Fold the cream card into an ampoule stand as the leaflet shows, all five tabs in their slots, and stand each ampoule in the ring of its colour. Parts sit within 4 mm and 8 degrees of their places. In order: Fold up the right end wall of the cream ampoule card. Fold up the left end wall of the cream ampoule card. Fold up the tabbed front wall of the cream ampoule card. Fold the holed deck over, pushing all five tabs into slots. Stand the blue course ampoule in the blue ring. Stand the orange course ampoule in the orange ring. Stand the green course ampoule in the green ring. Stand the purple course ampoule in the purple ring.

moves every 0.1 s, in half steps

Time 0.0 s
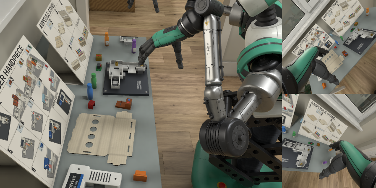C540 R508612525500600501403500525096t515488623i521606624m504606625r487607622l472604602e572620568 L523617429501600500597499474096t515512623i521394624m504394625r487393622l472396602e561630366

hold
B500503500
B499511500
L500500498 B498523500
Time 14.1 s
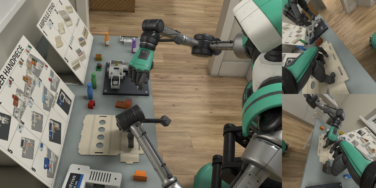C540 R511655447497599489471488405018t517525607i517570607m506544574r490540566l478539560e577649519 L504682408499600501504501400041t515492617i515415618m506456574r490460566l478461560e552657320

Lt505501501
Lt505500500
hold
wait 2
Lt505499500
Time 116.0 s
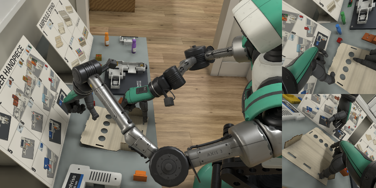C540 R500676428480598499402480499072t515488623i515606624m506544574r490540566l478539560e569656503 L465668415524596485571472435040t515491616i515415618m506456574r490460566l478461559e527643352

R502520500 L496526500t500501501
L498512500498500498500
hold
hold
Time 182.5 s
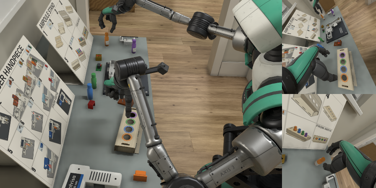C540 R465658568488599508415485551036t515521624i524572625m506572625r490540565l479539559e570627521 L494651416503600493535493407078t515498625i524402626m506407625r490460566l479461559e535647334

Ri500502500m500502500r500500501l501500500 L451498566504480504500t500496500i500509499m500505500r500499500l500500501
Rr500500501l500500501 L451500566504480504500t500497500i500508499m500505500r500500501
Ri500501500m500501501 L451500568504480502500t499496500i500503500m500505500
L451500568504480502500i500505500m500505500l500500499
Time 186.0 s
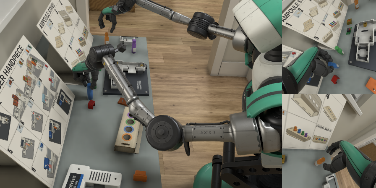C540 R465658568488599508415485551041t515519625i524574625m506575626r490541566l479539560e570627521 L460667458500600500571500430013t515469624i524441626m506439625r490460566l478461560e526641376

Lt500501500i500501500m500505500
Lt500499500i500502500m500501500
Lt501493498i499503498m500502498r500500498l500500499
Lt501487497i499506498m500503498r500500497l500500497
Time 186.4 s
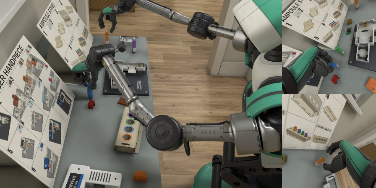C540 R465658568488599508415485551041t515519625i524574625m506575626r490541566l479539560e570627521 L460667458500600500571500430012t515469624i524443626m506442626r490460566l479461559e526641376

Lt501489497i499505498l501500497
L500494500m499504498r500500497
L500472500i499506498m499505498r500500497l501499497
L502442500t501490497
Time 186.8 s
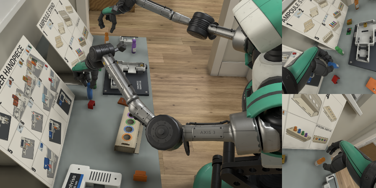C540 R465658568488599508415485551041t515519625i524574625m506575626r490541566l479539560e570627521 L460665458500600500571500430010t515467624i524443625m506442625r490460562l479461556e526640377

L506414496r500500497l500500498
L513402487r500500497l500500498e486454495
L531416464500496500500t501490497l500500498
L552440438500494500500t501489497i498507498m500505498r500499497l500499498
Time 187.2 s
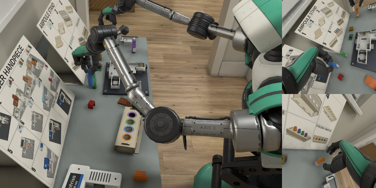C540 R465658568488599508415485551041t515519625i524574625m506575626r490541566l479539560e570627521 L463648455499600500572501431009t515467624i524443625m506442625r490460559l479460553e524633374

L566472419498492498500t501487496m500506497
L572490413498492498500i498508497l500499499
L574502410498492498500t501486496r499499499l500499499
L574502410500492498500
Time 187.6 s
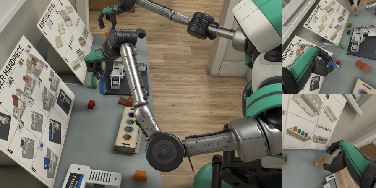C540 R465658568488599508415485551041t515519625i524574625m506575626r490541566l479539560e570627521 L477644438499600500576501435009t515467624i523443625m506442625r490459557l478459552e525641357

L574502410500492498500
L574502412498492498500m500506498r500498499
L574502412498492498500
L570506415498492498500e538510415
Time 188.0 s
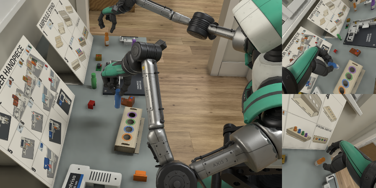C540 R465658568488599508415485551041t515519625i524574625m506575626r490541566l479539560e570627521 L492644420499600500580501439009t515467624i523443625m506442625r490457556l478458551e532646340

L555526432
L539546455498496496500
L521552478
L505544492
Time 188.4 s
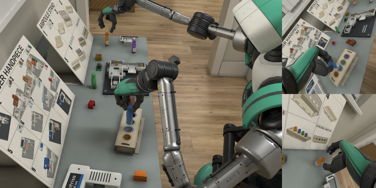C540 R465658568488599508415485551041t515519625i524574625m506575626r490541566l479539560e570627521 L501651410500600500582500442009t515467624i523443625m506442625r490457556l478458551e540649328

L500526498
hold
hold
hold
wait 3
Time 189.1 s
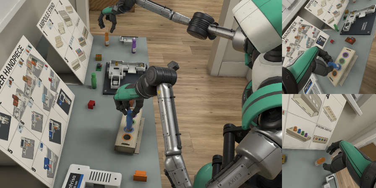C540 R465658568488599508415485551041t515519625i524574625m506575626r490541566l479539560e570627521 L501655410500600499581499442009t515467624i523443625m506442625r490457556l478458551e541650327

L504500500502500504500
L506502502502500506500
L504504500
L502506500500500502500
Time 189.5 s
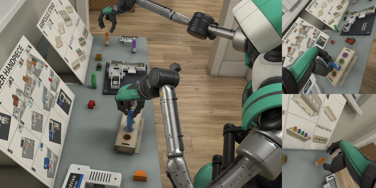C540 R465658568488599508415485551041t515519625i524574625m506575626r490541566l479539560e570627521 L501655410498600501581502442009t515467624i523443625m506442625r490457556l478458551e542651326

L500508500
L500510500
L500510498
L502510498
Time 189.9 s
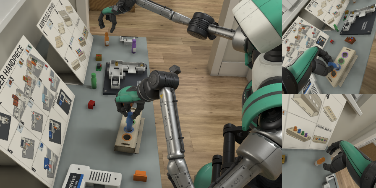C540 R465658568488599508415485551041t515519625i524574625m506575626r490541566l479539560e570627521 L501657410497600501581502442009t515467624i523443625m506442625r490457556l478458551e543651325

L502506500
hold
hold
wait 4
R500512498t500501500i500499500m500499500 L500508500
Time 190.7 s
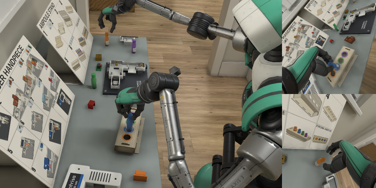C540 R465658568488599508415485551041t515519625i524574625m506575626r490541566l479539560e570627521 L501658410497600501581502442009t515467624i523443625m506442625r490457556l478458551e544652324

R498524494t500506499i500498500m500497499r500500499l500500499 L498520498
R498532496t500503500m500497500r500499500l501500500 L498530498
R500526498t500505500i500494500m500495500 L500532500
R502520500i500496500m500496500 L502526500
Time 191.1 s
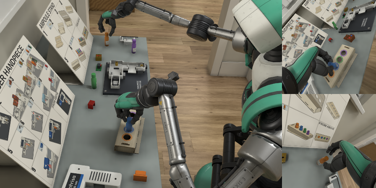C540 R465663567488599508415485551035t515523624i524572625m506572625r490540566l479539559e570630521 L501663410498600500581502442009t515467624i523443625m506442625r490457556l478458551e546653323

R502512500t500504500i500496500m500495500 L500516500
R500504500t500504500i500496500m500495500r500501500 L500508500
Rt500504500i500496500m500496500
Rt500501500i499500500m500499500
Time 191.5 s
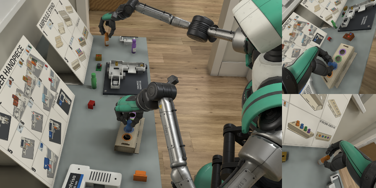C540 R465665567488599508415485551024t515527624i524567625m506566625r490540566l479539560e570630521 L501666410497600501581502442009t515467624i523443625m506442625r490457556l478458551e547654322

Rt500506499i499498500m500497499r500500499l500500499 Lt501489497i499506498m500505498
Rt500504500i500496500m500495500r499500500l499500500 Lt500496499i500502499m500502499
Lt500501500i500499500m500499500
Rt499503500i500496500m500496500 L500500500t500501500i500499500
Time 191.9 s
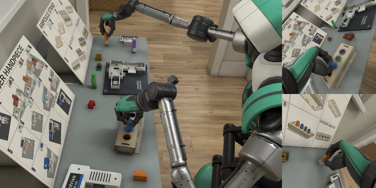C540 R465665567488599508415485551015t516532624i524563625m506561625r490540566l478539560e570630521 L501666410497600501581502442011t515468624i524442625m506441625r490457556l478458551e547654322

Rt499504500i500495500m500495500 Lt500502500i499498500m500498500
Rt500499500m500495500l501500500 Lt500502500i500498500m500497500
Rt500501500i500499500m500499500 Lt500506500i500492500m500493500r500501501l500501501
Rt501508498i499498499m500499499r500500499l501500499 Lt500507500i500489500m500491500r500501502l501502503
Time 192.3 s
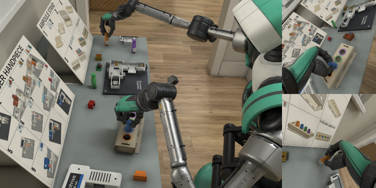C540 R465665567487599508415485551013t515531625i524559626m506557626r490540566l479539560e570630521 L501666410497600501581502442018t514471624i524439626m506437625r490457556l478459551e547654322

Rt501515496i499497499m500498498r500500497l500500497 Lt500505500i500492500r500502506l501502505
Rt502516495i499494498m499495497l501500497 Lr500501504
Ri499493497r500500497 Lr500503504
Ri499491497m500493497r500500497l501501498 Lr500502503l500500502
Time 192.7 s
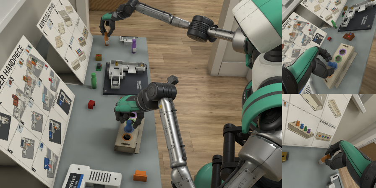C540 R465665567488599508415485551009t515535624i524561626m506557624r490540563l479539557e570630521 L501666410497600501581502442030t514476624i524431626m506430625r490460561l479461556e547654322

Rm500494498l501500498 Lr500501503
Rr500500497l500500498 Lt501500500l500500502
Rr500501497l500500498 Ll500500502
Lr500499501
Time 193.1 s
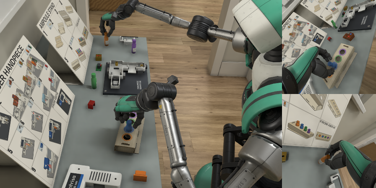C540 R465665567488599508415485551009t515535624i525560625m506556625r490540560l479540554e570630521 L501666410497600501581502442030t515476624i524431626m506430625r490461564l478461558e547654322

Ri498491497r500501497l500501498 L502496498t500501500i500498500m500499500r500499501
L502472498r500499501
L502446498t500502500i500497500m500498500r500500501
Rr500501499l500501499 L503430486t500502500m500498500
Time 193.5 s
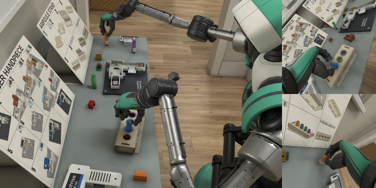C540 R465665567488599508415485551009t515535624i524560625m506556625r490541557l478541552e570630521 L501661410497600501581503442033t515477624i524429626m506429626r490460565l478461559e545653323

L508430467t500502500m500498500
L512444439500498498500t500502500i500498500m500498500
R502494500r500501499 L514460417500496498500t500502500m500498500
R502472500 L515472405t500502500i500498500m500498500
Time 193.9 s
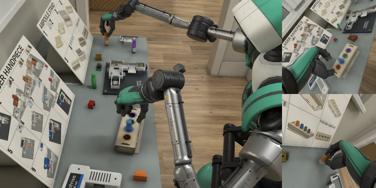C540 R465665567488599508415485551009t515535624i524560625m506556625r490542556l478541552e570630521 L503649399498600501582502443038t515479624i524426626m506427626r490460566l478461559e548647317

R500442498e498470504 L515474403500498498500t500502500m500498500
R502412494 L517474403498496498500t500502500i500498500m500498500
R505400484500498500500 L517474407498496498500t500502500m500498500
R509416451498492500500 L516476415t500502500
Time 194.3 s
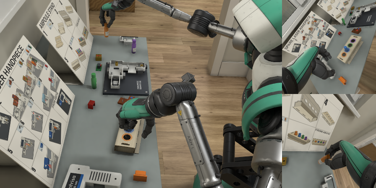C540 R465650566487599508415485551008t515535624i524560625m506556625r490543556l478542551e570624522 L506644379498600500584502445042t515481624i524424626m506424626r490460566l478461559e563640302

R514444421498486500500 L513480423500498496500i500499500
R521476400500482500500 L508486439
R524490390500480500500 L505490460498498498500
R524500386498480498500e530524520 L504496478
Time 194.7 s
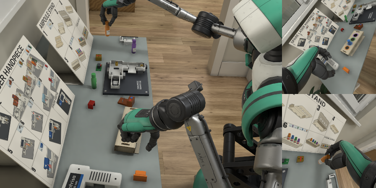C540 R469642547486599507410484541008t515535624i524560625m506556625r490543556l478542551e577629527 L508640366499600501584501446044t515483624i524424626m506424626r490460566l478461559e568647303

R524500388498480498500
R524502386498478498500
R524500386498478498500
R524500386498480498500
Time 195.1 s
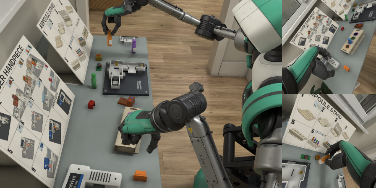C540 R474642524486599505405485527008t515535624i524560625m506556625r490543556l478542551e581633529 L508640365500600500584500446044t515483624i524424626m506424626r490460566l478461559e569647303

R524500386498480500500
R522500386498478500500
R522500386498478498500e491506491
R524500386498480498500
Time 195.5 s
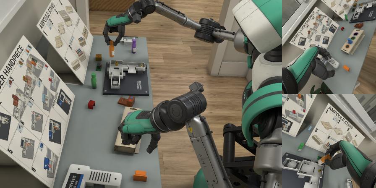C540 R479642501485599502402485513008t515535624i524560625m506556625r490543556l478542551e580636528 L508640365500600500584500446044t515483624i524424626m506424626r490460566l478461559e569647303

R524498388498480500500
R524500388498480500500
R522498388500480498500i497490497m500496499l500500499
R522498386500480498500
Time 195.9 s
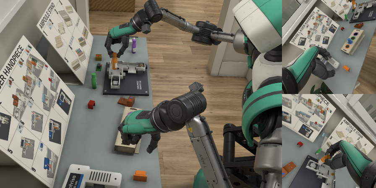C540 R484642477485599500401485499009t515535624i524560625m506556625r490543556l478542551e575637524 L508640365500600500584500446044t515483624i524424626m506424626r490460566l478461559e569647303

R524498388500480500500e470500470
R524498388498480500500
R524498388498480500500
R524500388500480500500
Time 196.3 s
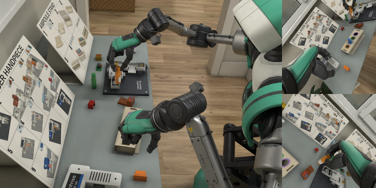C540 R488642454486599498402485486009t515535624i523560626m506556625r490543556l478541551e569638516 L508640365500600500584500446044t515483624i524424626m506424626r490460566l478461559e569647303

R524498388500480500500
R524498388498478500500
R524498388498478500500e466494448
R524500390500480500500
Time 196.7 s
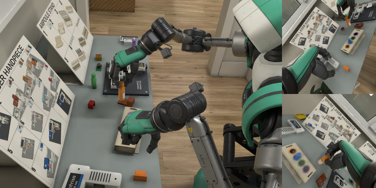C540 R493642431486599495405485471009t515535624i523560626m506556625r490543556l478541551e561638506 L508640365500600500584500446044t515483624i524424626m506424626r490460566l478461559e569647303

R524498390500480500500
R524498388500480500500
R522502392498482500500
R518524416498486500500
